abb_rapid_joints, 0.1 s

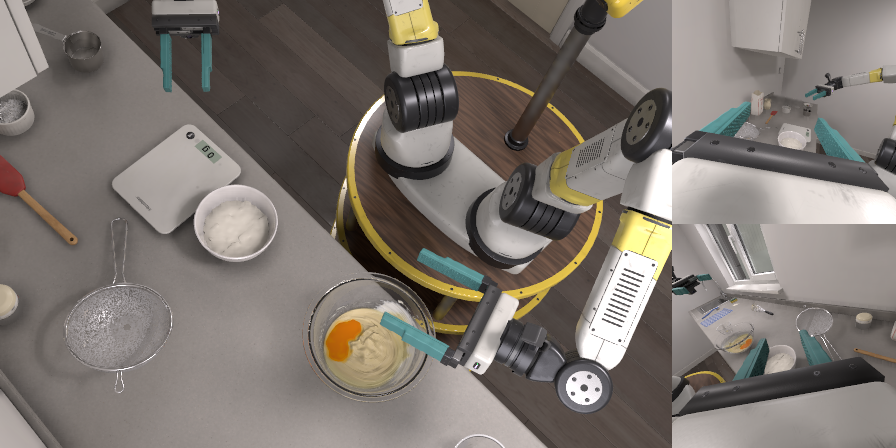R joints -63 -30 -104 103 37 74 74, 455 -405 292, 61 73 -32, 75 -66 -6, 54. L joints 31 3 1 117 72 95 49, 481 130 384, 27 -96 -7, -96 -26 -11, 110. Camera 874 247 1308, -37 -25 -89, -71 69 10
T_ROB_R: MoveAbsJ [-62.6,-30.2,-104.1,102.7,37.2,74.2,74.4], vmax, fine, tool0;
T_ROB_R: g_MoveTo 54.2;
T_ROB_L: MoveAbsJ [30.7,2.6,0.7,117.0,72.0,95.2,49.2], vmax, fine, tool0;
T_ROB_L: g_MoveTo 110.0;

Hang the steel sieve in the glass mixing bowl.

T_ROB_R: MoveAbsJ [-73.2,-33.5,-109.9,99.3,30.7,69.2,75.4], vmax, fine, tool0;
T_ROB_R: g_MoveTo 43.2;
T_ROB_L: MoveAbsJ [30.6,2.6,0.7,117.0,72.0,95.3,49.2], vmax, fine, tool0;
